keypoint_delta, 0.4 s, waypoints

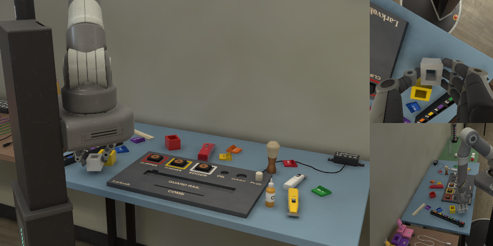R -327 673 1528, 0 100 0, -100 0 3, 45, tips 0 -35 175, 30 33 178, 0 33 178, -30 33 178. Base. Camera 732, 0 33 94, 100 0 0

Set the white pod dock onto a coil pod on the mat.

R579461498481500481519500519t500510497i500495499m500494499r500495499 B500500500
